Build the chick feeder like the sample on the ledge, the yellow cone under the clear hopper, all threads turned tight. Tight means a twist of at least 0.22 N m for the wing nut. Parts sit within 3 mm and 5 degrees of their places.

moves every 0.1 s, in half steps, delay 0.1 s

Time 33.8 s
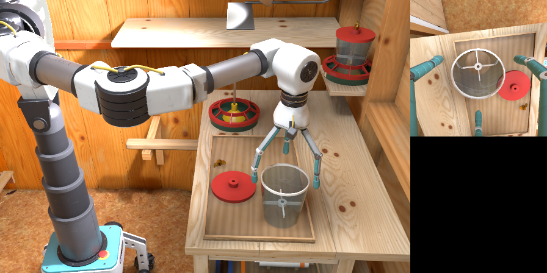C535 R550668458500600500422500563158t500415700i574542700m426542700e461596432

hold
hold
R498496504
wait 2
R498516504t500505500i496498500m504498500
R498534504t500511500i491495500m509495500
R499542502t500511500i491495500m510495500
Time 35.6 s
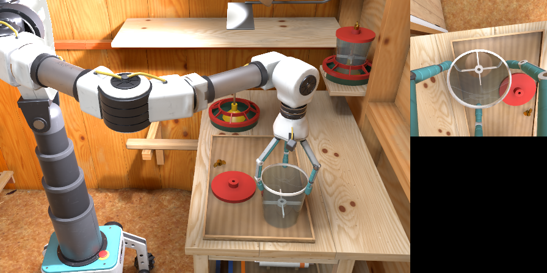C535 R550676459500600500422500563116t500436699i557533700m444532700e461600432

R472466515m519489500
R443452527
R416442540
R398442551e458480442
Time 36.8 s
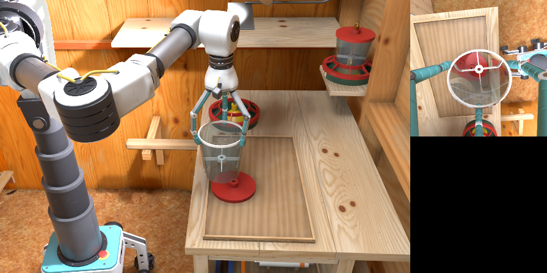C535 R506654485501600499421501561116t500436699i557533700m445533700e448592415

R431456609501496503500e535474536
R455458619
R477460625502496501500
R494460630
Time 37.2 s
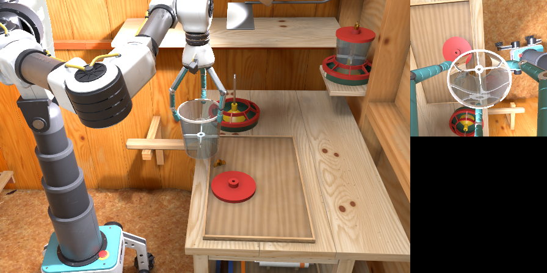C535 R495646505500600499420501560116t500436699i557533700m445533700e457587426

R503462630502496501500
R508460630
R508458630500496500500
R508458630i480490500m520491500e540468610
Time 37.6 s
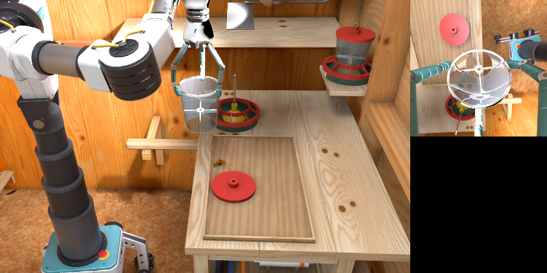C535 R496639531500600500418500558116t500436699i557533700m445533700e469584446

R508458630
R512458630501498498500
R515460629501496498500e515448616
R522462628e507446618
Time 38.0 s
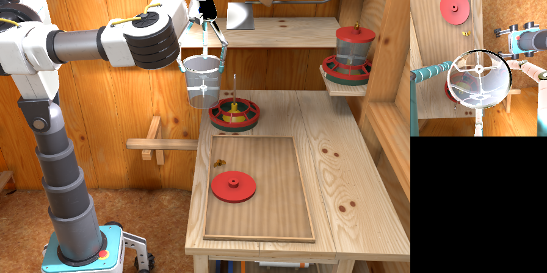C535 R499633552500600500418500557116t500437699i557534700m445533700e474577469

R530464625e501458622
R544472621501498498500e496478631
R559480613
R577490595501498498500
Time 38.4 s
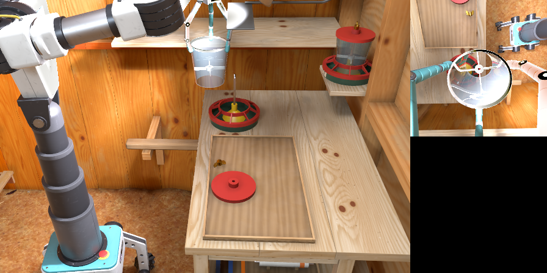C535 R507627577499600500417500555116t500437699i557534700m445533700e474570493

R587500576
R581508548
R562510527
R536504509
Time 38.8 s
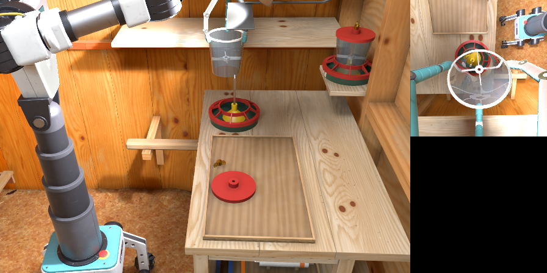C535 R521628587499600500416499555116t500437699i557534700m445533700e470572513

R515500501
Ri481491500
hold
hold
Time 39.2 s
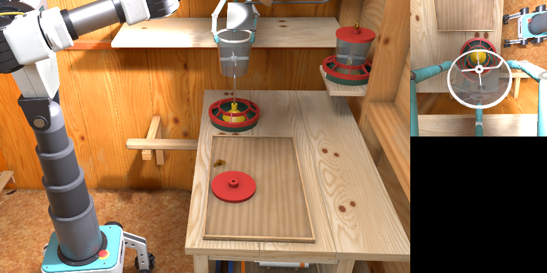C535 R524628588500600500416500555116t500437699i557534700m445533700e469572515

hold
hold
hold
R494498499t501513500i480490500m521491499
hold
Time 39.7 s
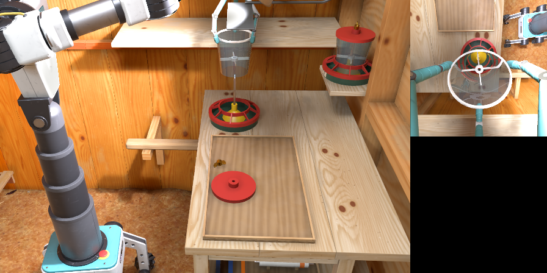C535 R524628588500600500416500555116t500437699i557534700m445534700e469572515

hold
hold
hold
R500514500
R503532499501500503500
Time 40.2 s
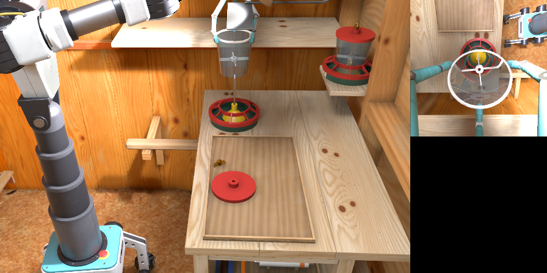C535 R524629587500600500416500555116t500437699i557534700m445534699e470573514

R503552499e504526500
R502558501
R497546501t501512500m520491500
R496532500
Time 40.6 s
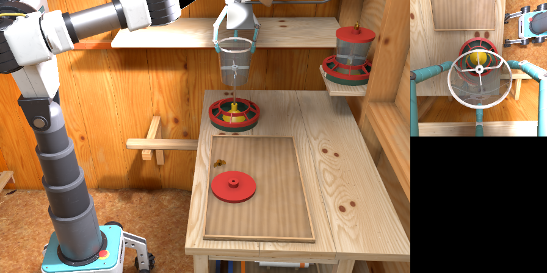C535 R525640587499600500416499555116t500437699i557534700m445534700e471577513

R497518501
R497512501
R497506501
hold
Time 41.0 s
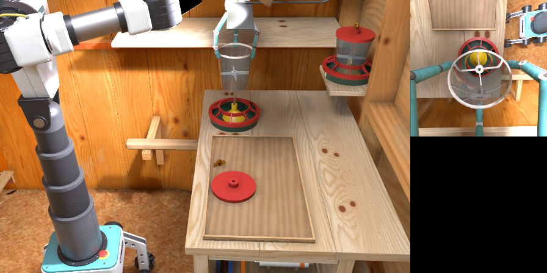C535 R525642587499600500416499555116t500437699i557534700m445534700e471579512

hold
hold
R496512503
R496528503499500497500
R496554500
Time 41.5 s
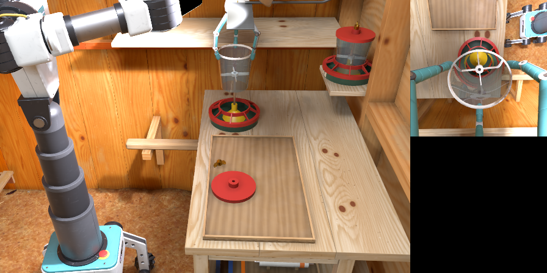C535 R525646587500600500416500555116t500437699i557534700m445534700e471581512

R497572501
R496586500e504546500
R496588503t501512500i480491500e502544501
R495584502e502542505
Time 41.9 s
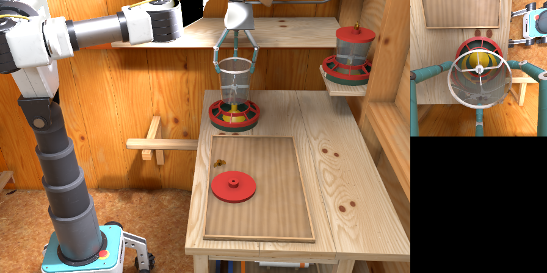C535 R525660587500600500416500555116t500437699i557534699m445534700e472588511

R496576500
R497556501
R497538501
R496516503
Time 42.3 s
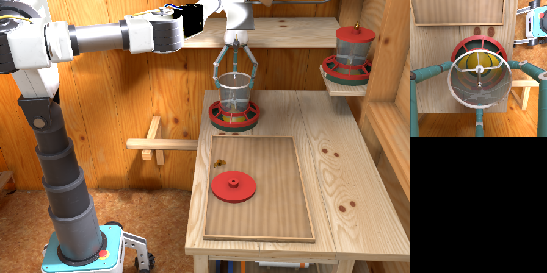C535 R525671587500600500416500555116t500437699i557535699m445534700e472594511

hold
hold
R497498501t501511501
hold
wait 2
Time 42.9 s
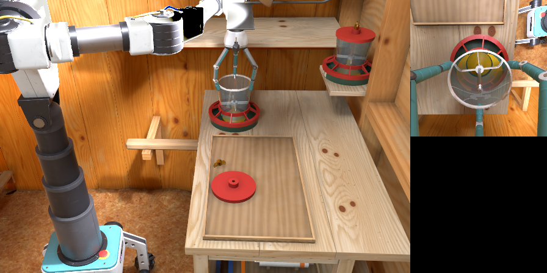C535 R525672587500600500416500555116t500437700i557535699m445534700e472595511

R497498501500498500500t501506500i490495500m510496500
R497498501500496500500t500500499i500500501m500500501
R497496501500496500500t500499500i501500500m499500500
R497494501500496500500t500498500i501501500m499500500
R497482501t500498501i501501500m499501500
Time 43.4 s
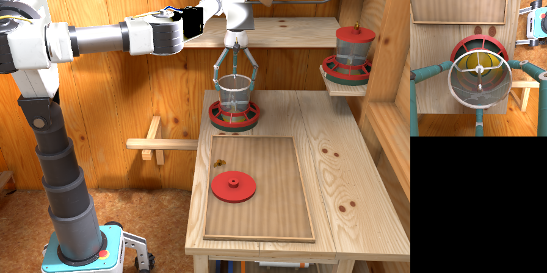C535 R525672587500600500415500553121t500435699i559536699m443535700e472595511

R496470503t500498500i502501500m498502500
R496458503t500491500i507503500m493504500
R496458503t500490500i508503500m492503500
R497468501t500492500i505501500
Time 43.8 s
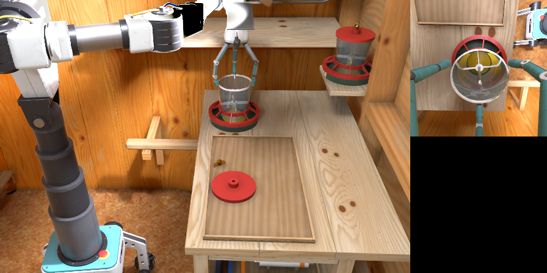C535 R525666587500600500415500552136t500427700i565539700m437538700e472592511

Ri501500500
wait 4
R496498503
hold
hold
R482494495t500505500i496497500m504497500
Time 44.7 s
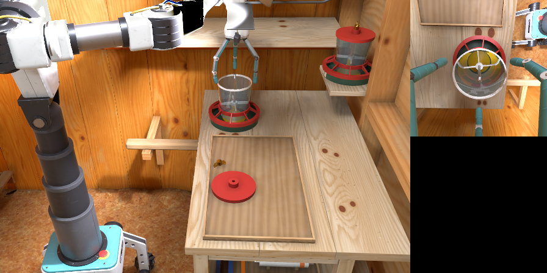C535 R525664587500600500415500553140t500424700i566539700m435539700e472591511

R463490488t500511500i491494500m508494500e510492463
R436486472t500512500i490494500m509494500e516488434
R416490457t500512500i490494500m510494500e518488412
R407500441t500512500i490494500m510494500e516500398
